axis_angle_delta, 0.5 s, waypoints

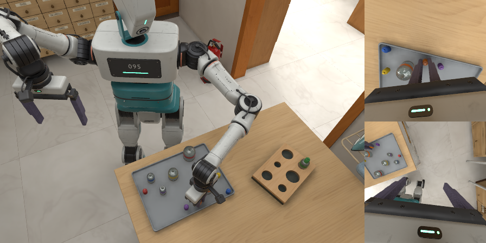R 439 -179 1230, 0 0 -100, 0 -100 0, 128. L 544 273 864, 0 0 -100, 77 -64 0, 18. Base. Camera 918 208 1871, -61 -2 -80, -4 100 1

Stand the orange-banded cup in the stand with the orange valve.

left position: 0.0 0.0 2.0; rotation: -0.29 -0.90 0.33 0.1; gripper: 0.0
base: 0.0 0.0 0.0
